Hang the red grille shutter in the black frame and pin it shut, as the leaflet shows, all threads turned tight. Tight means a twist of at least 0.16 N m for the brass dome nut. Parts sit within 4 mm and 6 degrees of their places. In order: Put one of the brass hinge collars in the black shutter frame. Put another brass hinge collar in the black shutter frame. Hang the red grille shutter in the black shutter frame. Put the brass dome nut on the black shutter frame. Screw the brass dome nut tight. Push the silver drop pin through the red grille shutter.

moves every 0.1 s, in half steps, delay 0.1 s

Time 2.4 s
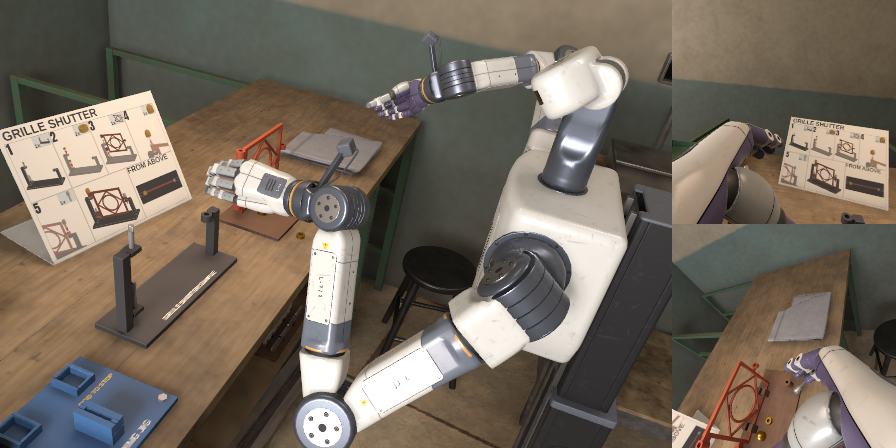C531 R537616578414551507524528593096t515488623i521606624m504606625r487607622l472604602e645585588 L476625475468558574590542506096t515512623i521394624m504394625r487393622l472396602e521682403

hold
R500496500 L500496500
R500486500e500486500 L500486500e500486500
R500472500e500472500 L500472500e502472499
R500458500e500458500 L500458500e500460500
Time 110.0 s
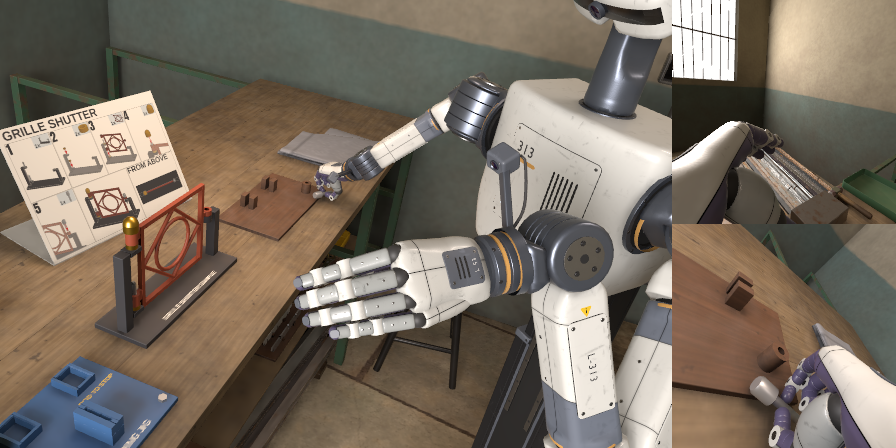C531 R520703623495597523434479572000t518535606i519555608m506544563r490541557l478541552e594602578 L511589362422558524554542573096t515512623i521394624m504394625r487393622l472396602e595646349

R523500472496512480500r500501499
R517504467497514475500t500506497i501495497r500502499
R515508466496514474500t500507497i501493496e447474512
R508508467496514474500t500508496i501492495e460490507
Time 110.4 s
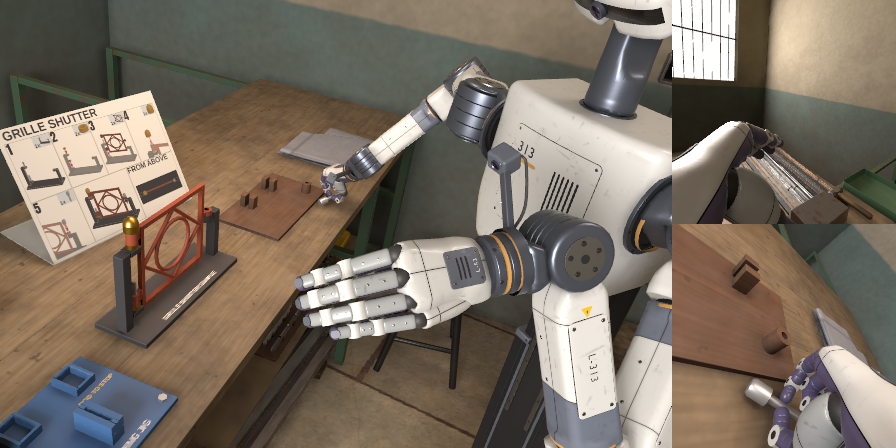C531 R525703618511597521438490578000t518535606i519555608m506545563r490543556l478542551e586594581 L511589362422558524554542573096t515512623i521394624m504394625r487393622l472396602e595646349

R506508472496512478500t500509495e475500503
R503508481499508486500t500510494i502490494e499518498
R503512490499504492500e524544491
R502514495t500509495i502492495e534552487
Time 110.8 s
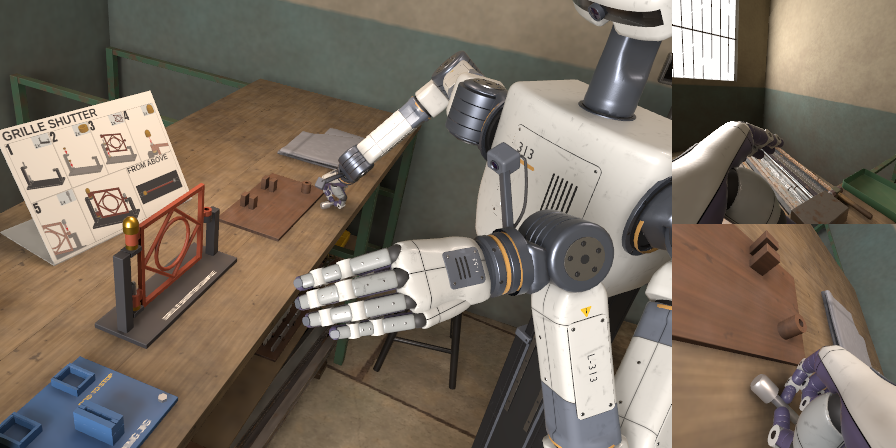C531 R527705613525595518444499583000t518535606i519555608m506545563r490543556l478542551e586598581 L511589362422558524554542573096t515512623i521394624m504394625r487393622l472396602e594646349

Rt500505497i501495497e522530491
hold
Ri500496498
Rt500504498
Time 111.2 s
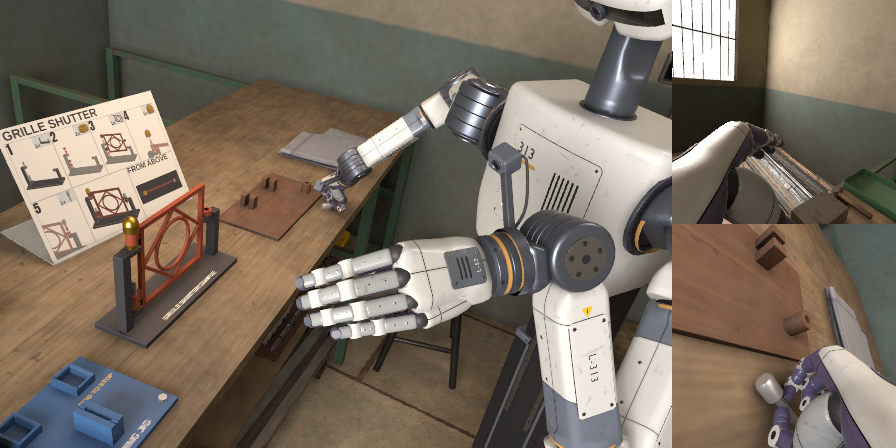C531 R527706612525595517444500583000t518535606i519555608m506545563r490543556l478542551e589602579 L511589362422558524554542573096t515512623i521394624m504394625r487393622l472396602e595646349

Rt500503499
Rt500501500i500499500
Rt500499500i500501500
Rt500497500i499503500
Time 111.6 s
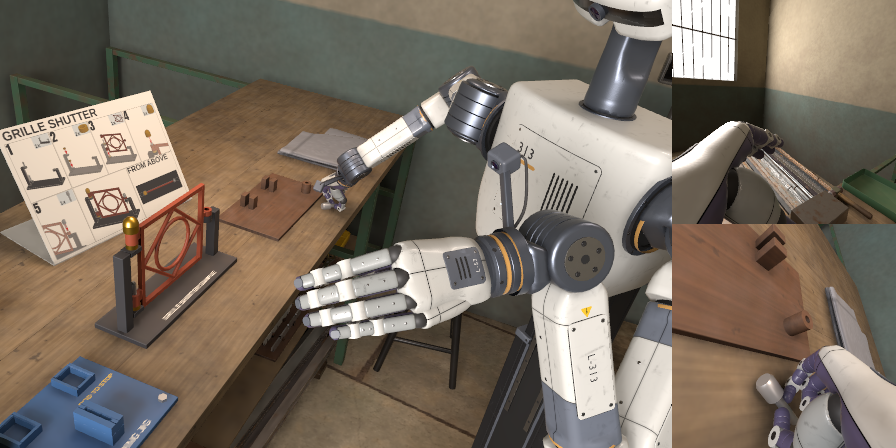C531 R527706612525595517444500583000t518535606i519555608m506545563r490543556l478542551e589602579 L511589362422558524554542573096t515512623i521394624m504394625r487393622l472396602e595646349

Rt500495500i499505500
Rt499486500i498517499m500499505r500498504l501498503
Rt499490500i498514500m500498507l500499503
Ri499509500m500498508r500498507l500499504
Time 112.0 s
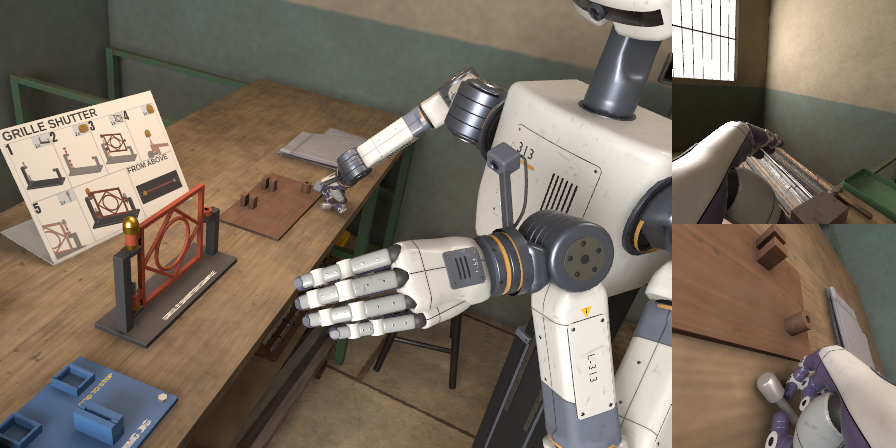C531 R527707612525595517444500583016t517525606i517567607m506544565r490542558l478541553e589602579 L511589362422558524554542573096t515512623i521394624m504394625r487393622l472396602e595646349

Rm500500506r500500504l500499502
Rm500501504r500500502l501498504
Rr500500502l501499504
Rm500500502l501499503
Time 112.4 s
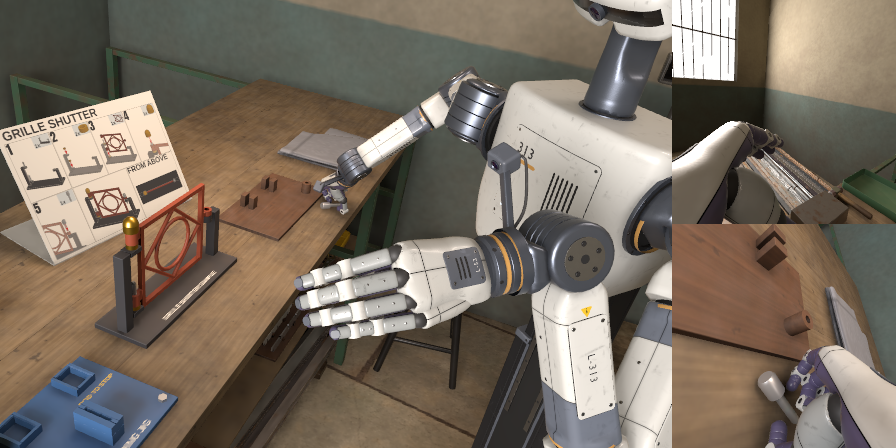C531 R527707612525595517444500583021t517522606i517572608m506543573r490541563l479539557e589602579 L511589362422558524554542573096t515512623i521394624m504394625r487393622l472396602e595646349

Rm500500501r500500502l500500502
Rr500500502
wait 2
R497498497504502494500e495512498
R492496497511506489500e491528495
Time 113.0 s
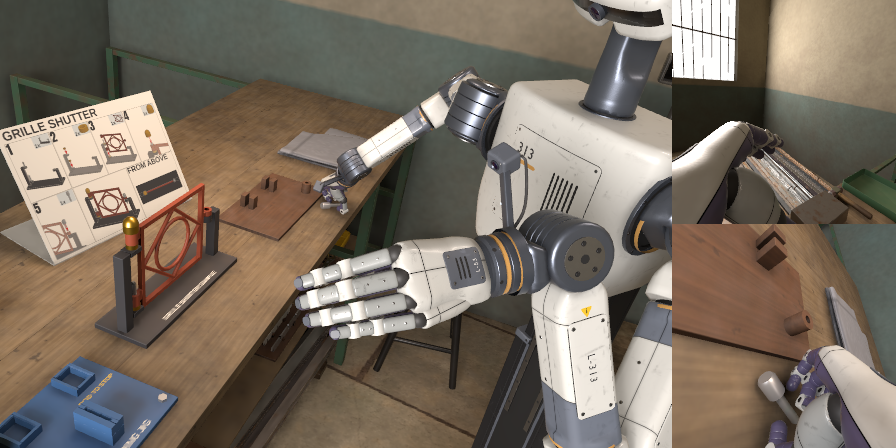C531 R527707612526595518444500583021t517522606i517572608m506543574r490541566l478539560e588603579 L511589362422558524554542573096t515512623i521394624m504394625r487393622l472396602e595646349

R484494493518508485500e497556486
R484494491522510480500e504586473
R481494490524510480500e505612457
R484498491524510480500e497616448
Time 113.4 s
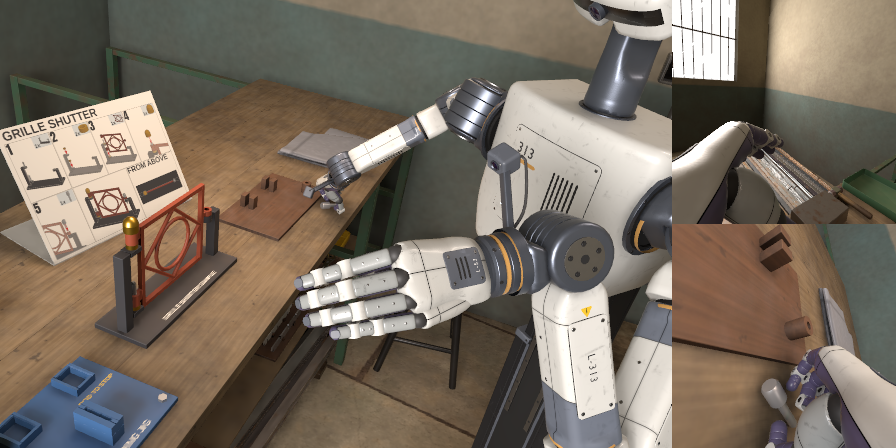C531 R525705611538589527449495586021t517522606i517572608m506543574r490541566l478539560e589618574 L511589362422558524554542573096t515512623i521394624m504394625r487393622l472396602e595646349

R486502491522510480500e487606445
R488504492519508482500e482586449
R489504494515506488500e483562462
R494502496510504492500e488538475
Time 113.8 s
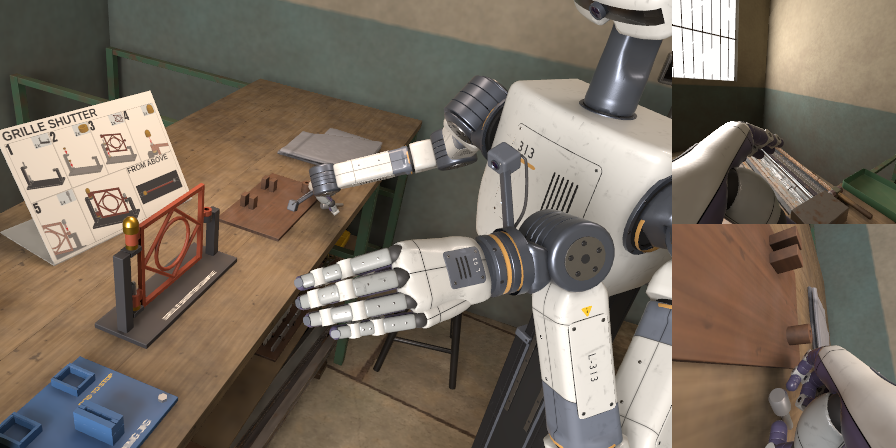C531 R522705610551578536453490588021t517522606i517572608m506543574r490541566l478539560e586637564 L511589362422558524554542573096t515512623i521394624m504394625r487393622l472396602e595646349

hold
R500500500
hold
Rt500505500i500495500
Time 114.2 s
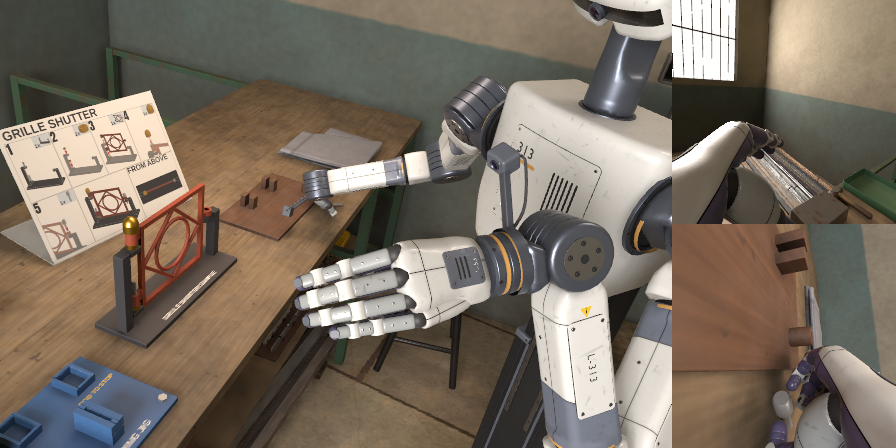C531 R522705609553576538454488588021t517522606i517572608m506543574r490541566l478539560e585639563 L511589362422558524554542573096t515512623i521394624m504394625r487393622l472396602e595646349

hold
Ri501495500
Ri501495500
Rt501501500i501495500
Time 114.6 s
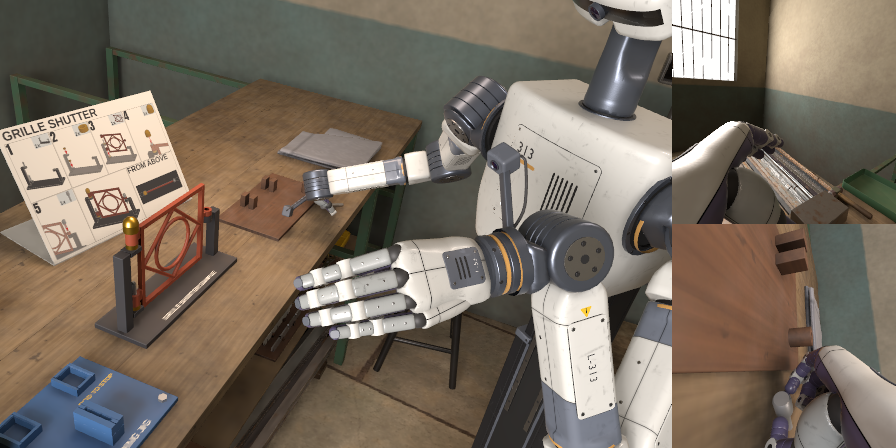C531 R522705609553576538454488588013t517527606i517566608m506543574r490541566l478539560e585639563 L511589362422558524554542573096t515512623i521394624m504394625r487393622l472396602e595646349

Rt500502500i500495500
Rt500503500i500495500
Rt500504500i500495500
Rt501500500i500499500
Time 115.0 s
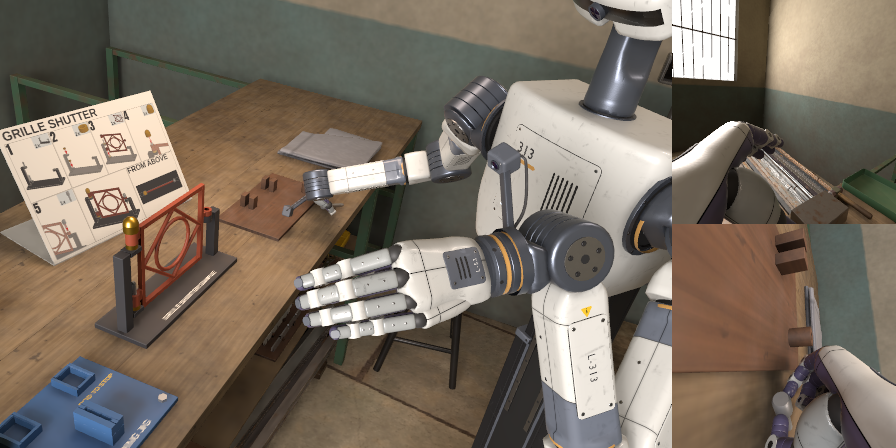C531 R522705609553576538454488588008t517529606i518561608m506543574r490541566l478539560e585639563 L511589362422558524554542573096t515512623i521394624m504394625r487393622l472396602e595646349

Rt501502499i501497498m500500499
Rt500505498i501495497m500500497r500500497l501500497
Rt500507497i501493496
Rm500500497r500500497
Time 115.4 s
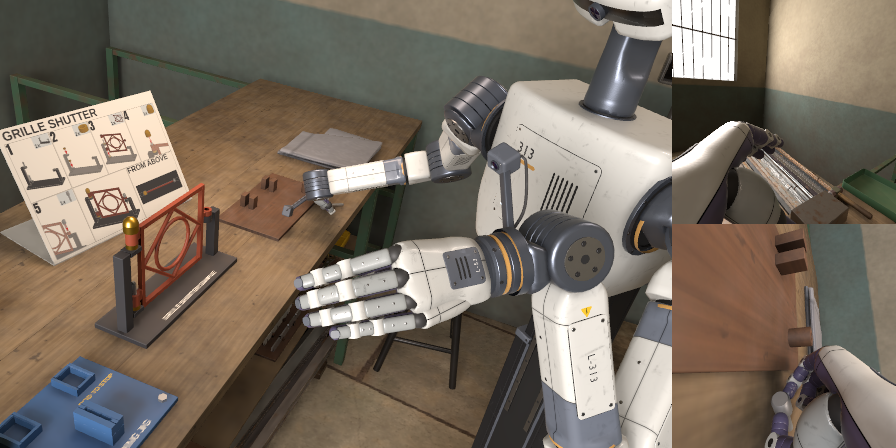C531 R522705609553576538454488588007t518530606i518561608m507543572r490541564l479539558e585639563 L511589362422558524554542573096t515512623i521394624m504394625r487393622l472396602e595646349

Rt500507497i502490496m500500497r500500497l501500497
Rm500500497
Ri502490495m500500497r500500497
Rm500500497r500500497l500500498
